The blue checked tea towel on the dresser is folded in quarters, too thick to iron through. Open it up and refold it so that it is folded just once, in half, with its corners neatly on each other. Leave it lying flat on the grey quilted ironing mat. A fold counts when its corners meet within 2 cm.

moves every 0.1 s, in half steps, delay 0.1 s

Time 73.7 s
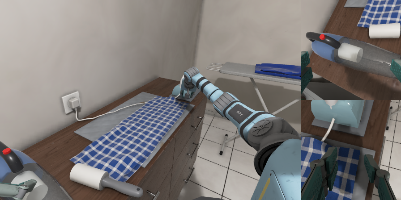C526 R559603489512576564597506475045e579575401 L428567307483567572592536488120e473575253

R494484480496506501540
R486466459492512503540
R478446437492518506540
R475436422491520508540
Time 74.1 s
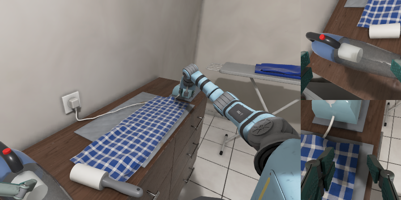C526 R557599484514578561595507469062e579575401 L428567307483567572592536488120e473575253

R474430413494520512540
R477432414495518513529
R482448432496512515500
R489464452497506517500
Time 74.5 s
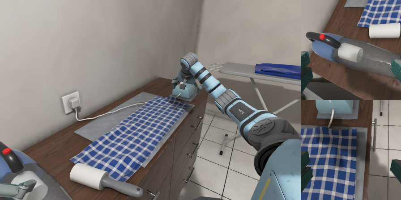C526 R551584467515581557589514457120e580572401 L428567307483567572592536488120e473575253

R494476467497502514500
R497484475497500509500
R498492487
R498496494498500504500
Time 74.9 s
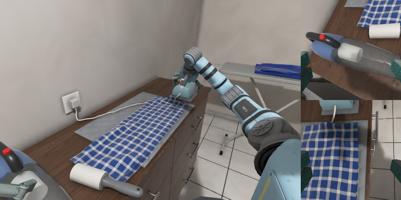C526 R550580461509582557587521456120e585568401 L428566307483567572592536488120e473575253

hold
hold
R502500499
hold
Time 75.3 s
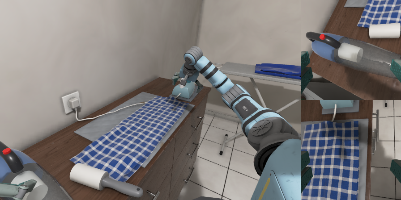C526 R550580460508582556587522456120e586567401 L428567307483567572592536488120e473575253

hold
hold
hold
hold
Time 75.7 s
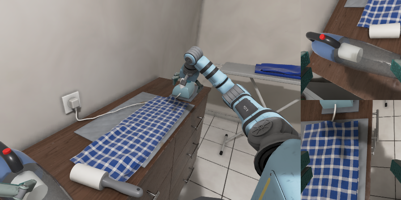C526 R550580460508582556587522456120e586566401 L428567307483567572592536488120e473575253

hold
hold
hold
hold
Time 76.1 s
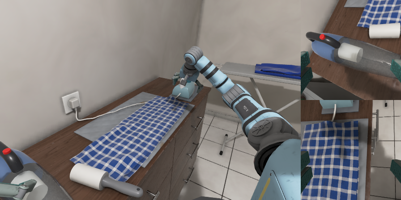C526 R550580460508582556587522456120e586566401 L428567307483567572592536488120e473575253

done
